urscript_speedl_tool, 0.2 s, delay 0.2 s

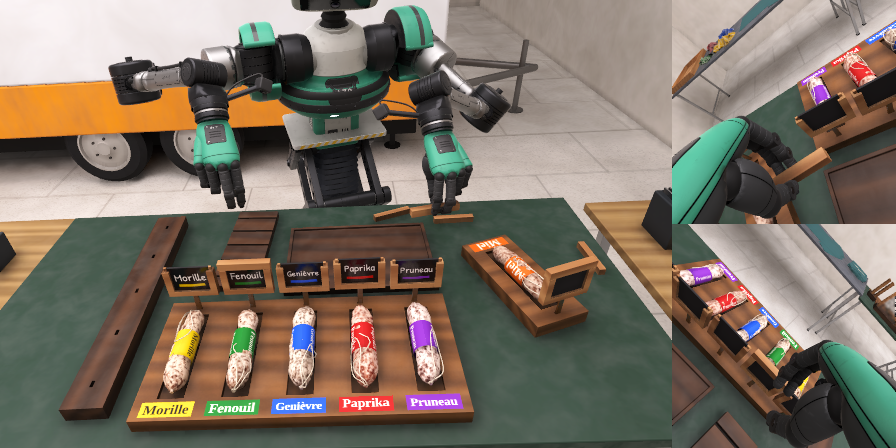R -209 436 728, -1 100 0, 24 0 -97, 24, tips 15 27 124, 23 67 126, 6 66 125, -10 40 66, -22 39 60. L 170 491 750, 1 100 -5, -18 5 98, 8, tips 15 -35 124, 24 -58 125, 6 -58 125, -10 -43 56, -22 -42 51. Base. Camera 1485, -3 57 82, 100 5 0

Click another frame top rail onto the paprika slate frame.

speedl(in_tool([0.000, 0.000, 0.000, 0.00, 0.00, 0.00]), a=5) # right
rq_move(191) # right
set_thumb([0.000, 0.000, 0.000]) # right
set_index([0.000, 0.000, 0.000]) # right
set_middle([0.000, 0.000, 0.000]) # right
set_ring([0.000, 0.000, 0.000]) # right
set_little([0.000, 0.000, 0.000]) # right
speedl(in_tool([0.195, -0.108, 0.008, 0.02, 0.01, 0.35]), a=5) # left
rq_move(255) # left
set_thumb([0.000, 0.000, 0.000]) # left
set_index([0.000, 0.000, 0.000]) # left
set_middle([0.000, 0.000, 0.000]) # left
set_ring([0.000, 0.000, 0.000]) # left
set_little([0.000, 0.000, 0.000]) # left
set_base([0.000, 0.000, 0.00])
